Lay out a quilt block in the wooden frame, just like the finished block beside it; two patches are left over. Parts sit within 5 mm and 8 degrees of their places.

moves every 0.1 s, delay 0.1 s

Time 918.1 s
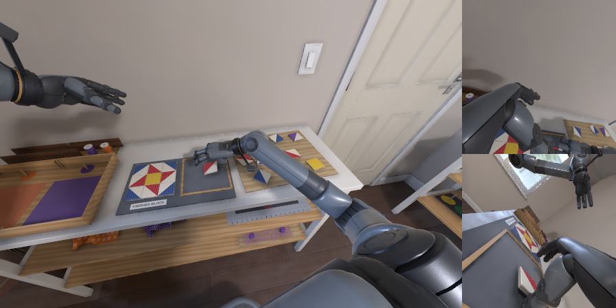C543 R477620364458588521409459487083t516497624i528596625m506597624r487540566e582601299 L428545350577558525541484410096t517513622i529394624m506393625r482393621e386573251

R501505500501501493500
R500506500501500493500t501498500
R501506500500500494500
R502506500500500495500t501496499
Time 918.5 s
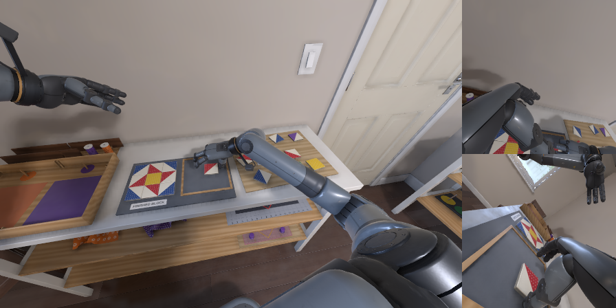C543 R478622364468592522406470487080t516500624i528596625m506597624r487540566e582598302 L428544351577558525541484410096t517513622i529394624m506393625r482393621e386573252

R504506501500500496500t501494499
R506506501500500496500t502493498
R506505501500500496500t502492499
R505503500500500496500t502492499
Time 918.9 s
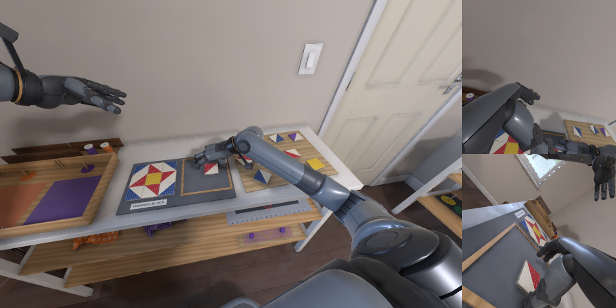C543 R479623365475594523404477487079t516501624i528596625m506597624r487540566e582597304 L428544351577558525541484410096t517513622i529394624m506393625r482393621e386573252

R503500500500500495500t502493499
R501495500500500494500t502495499
R498484501501500495500t501500500
R496477502502499496500t499503500
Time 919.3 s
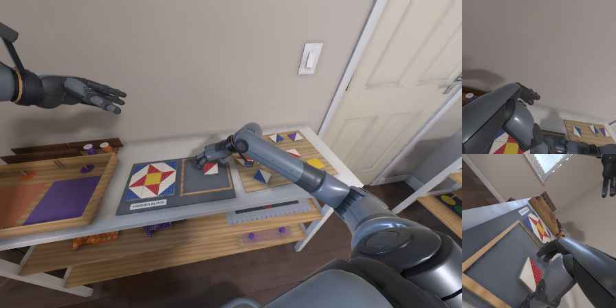C543 R481623365483596524402485487087t518493623i528596625m506597624r487540566e582595306 L428545350577558525541484410096t517513622i529394624m506393625r482393621e386573251

R498484502t499504501
R499495501500500499500
hold
R500500500
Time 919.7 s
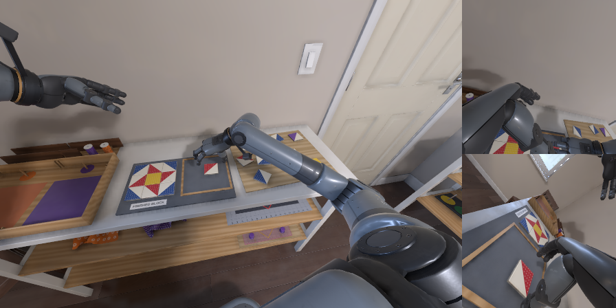C543 R480617366486596525402490486084t517496623i528596625m506597624r487540566e580592309 L428544350577558525541484410096t517513622i529394624m506393625r482393621e386573251

hold
hold
R499505500494500497500t500505500i500495500m500495500
R498510500488500493500
R498512500486500492500m500495500
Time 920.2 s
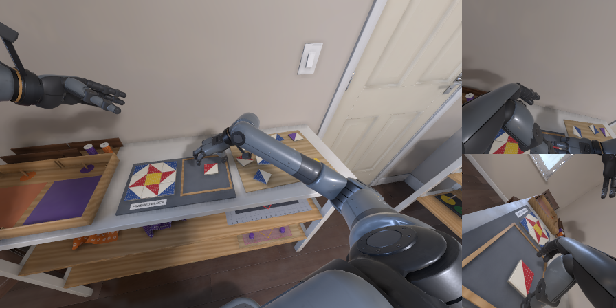C543 R480617366488597522401491487082t517497624i528595625m506596624r487540566e579591310 L428544350577558525541484410096t517513622i529394624m506393625r482393621e386573252

R498512500488500493500t499504500i500497500m500496500
R498513500490500495500m500498500
R499514500492500496500t500501500m500498500
R500512501t500501500
